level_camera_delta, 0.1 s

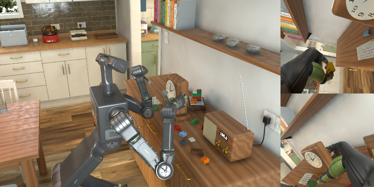R 191 660 1389, -21 29 93, 93 -24 29, 96, tips 15 -12 123, 21 106 124, 4 106 125, -13 107 122, -28 104 102. L -12 648 1700, -31 73 61, -63 32 -71, 16, tips 15 -24 124, 15 -65 126, 7 -45 63, -10 -43 56, -22 -42 51. Base. Camera 888, -1 41 91, 100 2 0

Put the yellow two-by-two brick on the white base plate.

R500500500500500500500 L524539513495510505485t502485496i502515495m500500500r500500499l501501500 B500500500
